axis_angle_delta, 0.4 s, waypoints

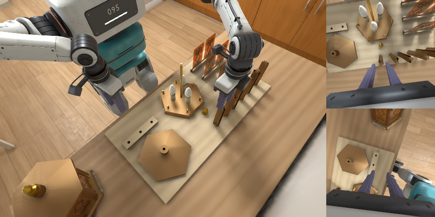R 354 -193 232, -1 1 -100, -98 -18 0, 44. L 607 113 198, 0 0 -100, -5 100 0, 37. Base. Camera 763 -265 781, -43 29 -85, 66 75 -8

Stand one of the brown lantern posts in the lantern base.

right position: 1.8 -6.7 -1.8; rotation: -0.89 -0.44 -0.13 0.8
left position: 0.1 0.0 0.0; rotation: -0.11 -0.42 -0.90 0.3
base: 0.0 0.0 0.0
